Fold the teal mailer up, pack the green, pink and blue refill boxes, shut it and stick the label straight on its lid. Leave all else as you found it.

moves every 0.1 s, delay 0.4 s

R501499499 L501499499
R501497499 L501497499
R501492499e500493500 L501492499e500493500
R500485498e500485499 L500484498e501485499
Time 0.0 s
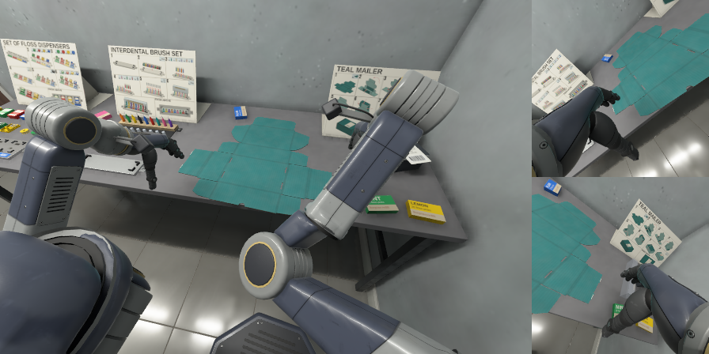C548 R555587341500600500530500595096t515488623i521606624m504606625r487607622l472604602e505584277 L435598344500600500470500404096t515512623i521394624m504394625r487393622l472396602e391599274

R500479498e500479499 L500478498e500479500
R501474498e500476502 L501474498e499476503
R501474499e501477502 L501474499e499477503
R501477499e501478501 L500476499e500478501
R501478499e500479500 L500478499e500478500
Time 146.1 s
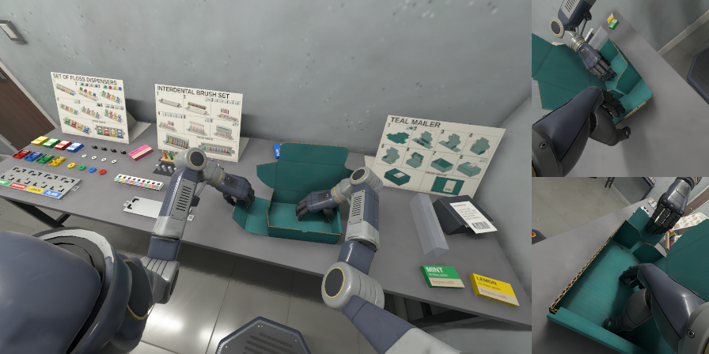C548 R544663345499600501401499512080t516498624i521594625m506593624r488594622l473594607e544618276 L478648351502599514401500512026t515473625i521432625m504433625r488433621l472432609e436629285

Lt500495500i500504500m500505500r500505500l500505500
Lt500494500i500505500m500505500r500505500l500505500
L502499500t500498499i500505500m500501499r500505500l500505500
L507490499t500500499i500505500m500500499r500505500
L513481499t500494498i500502499m500503498l500501500
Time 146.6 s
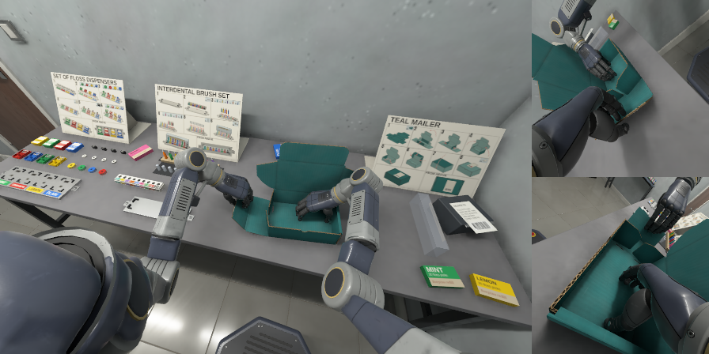C548 R544663345499600501401499512080t516499624i521594625m506593624r488594622l473594607e544618276 L478648351502599514401500512012t515466625i521438625m504441625r488440622l472440609e436629285

L518478498t501488497i500504498m500504499
L521479498t502482494i500505497m500506498
L523480498t502483494i500506498r500503498
L525482498r501505498
L527486497t501486494i499505498m500505498
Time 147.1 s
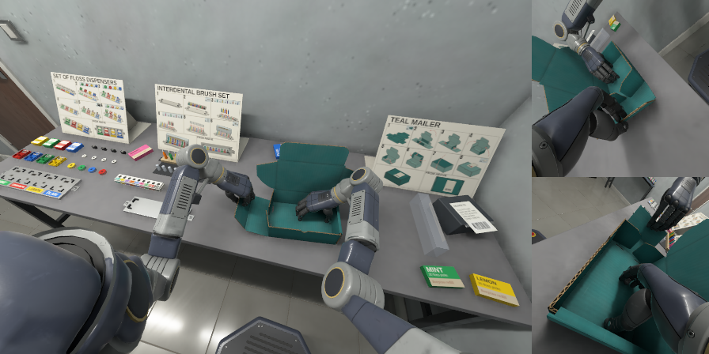C548 R544663345499600501401499512080t516498624i521594625m506593624r488594622l473594607e544618276 L481644351502599514401500512004t515463624i521444625m504443625r488447622l472446609e436629287

L528490497l501501500
L530493497l501502499
L531495497t502484494i500503499m500503499l501503499
L531499497i500502499
L529502498500499499500e506498505
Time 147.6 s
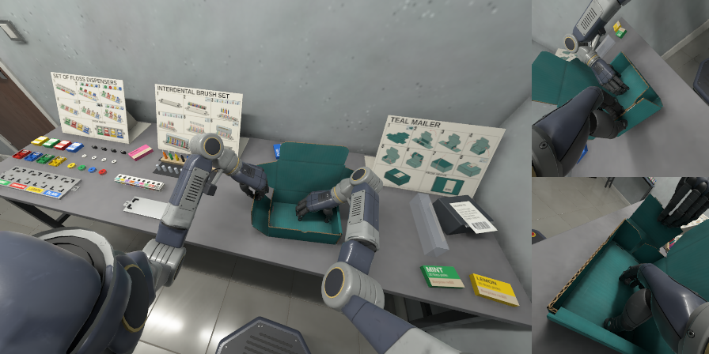C548 R544663345499600501401499512080t516498624i521594625m506593624r488594622l473594607e544618276 L493634349501599514401499513000t515459624i521445624m504445625r488445623l472445610e438626294

L518503499
Li500501500l502507498
Lr500507497
hold
Lt502487496m500502499r500505498l501505499
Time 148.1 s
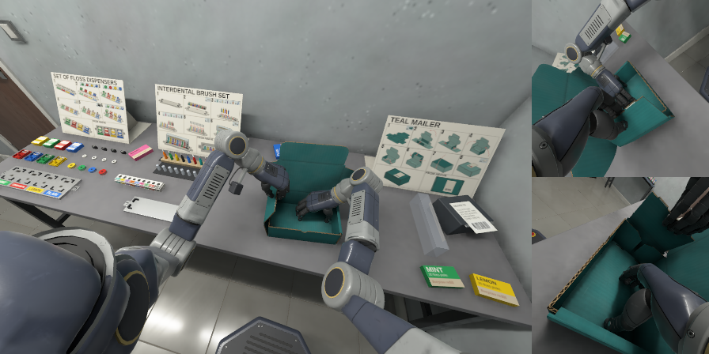C548 R544663345499600501401499512080t516499624i521594625m505593624r488594622l473594607e544618276 L509631347501599514401499513000t515461624i521446624m504446625r488445623l472440611e443623300

L497503502t501496499i500501500m500501500r501502499l500502500
L492502503t500501500i500499500m500499500r501499500l500499500
L489501503t500502500i500497500m500498500r501498500l500498500
L487500503t500503500i500496500m500496500r500497500l500495500
L486497502t500503500i500495500m500495500r500496500l500495499
L485493502t500512499i500487501m500487500r501489499l501490499
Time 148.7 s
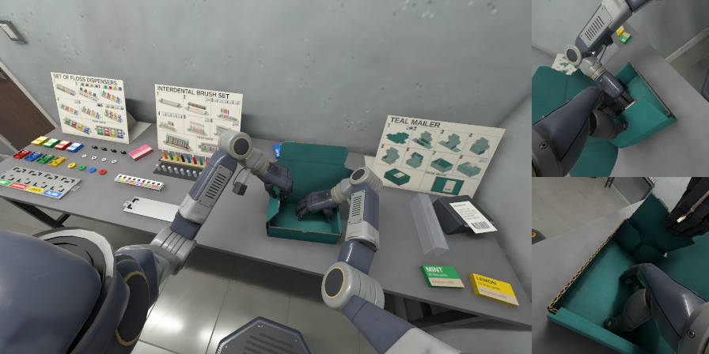C548 R544663345499600501401499512080t516499624i521594625m505593624r488594622l473594607e544618276 L510631347501599514401499513001t515462624i521446624m504445625r487444624l472439611e443623300

L484488502t500517499i500482501m500487499r501486499l499485499
L484484502t500514500i500486501m500486500r500489499l500488499
L485477503r499491499
L486473503i500498500
L491483501
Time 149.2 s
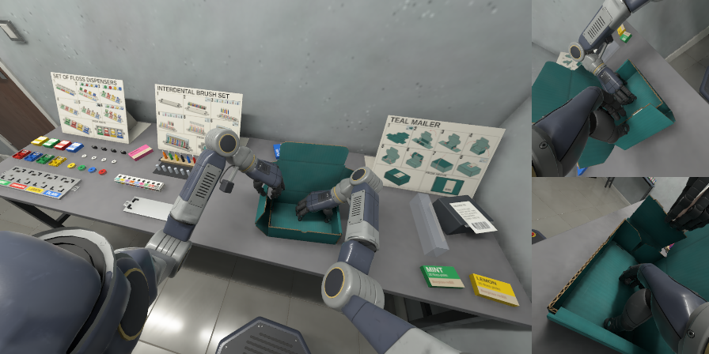C548 R544663345499600501401499512080t516499624i521594625m505593624r488594622l473594607e544618276 L502629348502599514401500512020t515471624i521436625m504436625r488436623l473431610e441624298

L497495500
hold
hold
L492502500498487499500t500503500i500497500m500496500r500496500l500497500
L483503500496475499500t500506500i500494500m500493500r500493500l500494500
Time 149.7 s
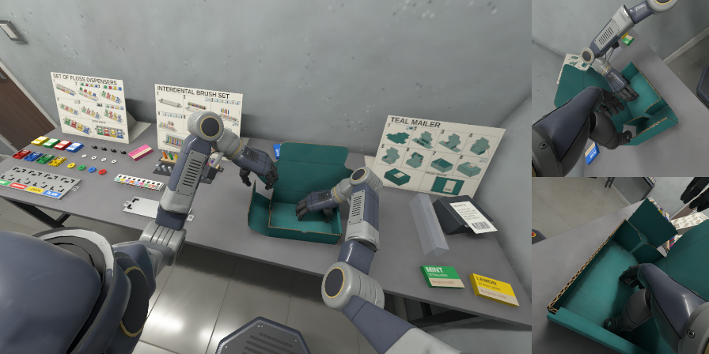C548 R544663345499600501401499512080t516499624i521594625m505593624r488594622l473594607e544618276 L495619349502599514401500512042t515482625i521425625m504425625r487424622l472421609e438620303

L479504500496471499500i500494500r500494500l500496500
L479504500496470499500l500497500
L479503500496470499500
L479503499497471499500
L479505499497471499500
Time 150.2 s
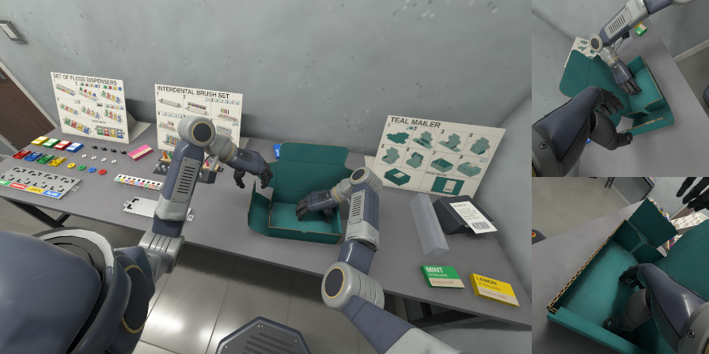C548 R544663345499600501401499512080t516499624i521594625m506593624r488594622l473594607e544618276 L489619349500599511401501488050t515486625i521421625m504420625r487419622l472417609e437622299

L480508500496471499500
L483515500496472499500
L487524500497475499500
L495532500499483500500
L501537500500490501500
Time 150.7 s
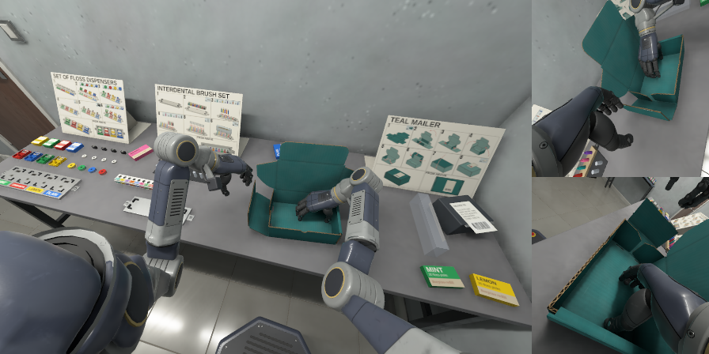C548 R544663345499600501401499512080t516499624i521594625m506593624r488594622l473594607e544618276 L477622348499600503423502436055t515488625i521418625m504418625r487418622l472415609e438629288

L503539501500493501500
L504536501500494500500
L503522500
hold
hold
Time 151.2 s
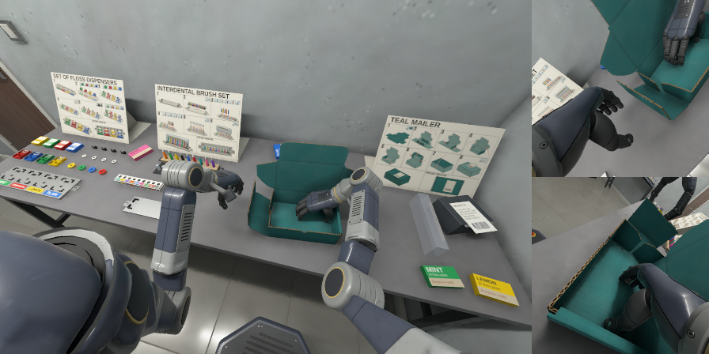C548 R544663345499600501401499512080t516499624i521594625m506593624r488594622l473594607e544618276 L473638348500600499450499413055t515488625i521418625m504418625r487418622l472415609e445635272

hold
L509500500500506501500
L518500500501513501500
L522500501501516500500
L522499501500516500500
L521498501499517500500
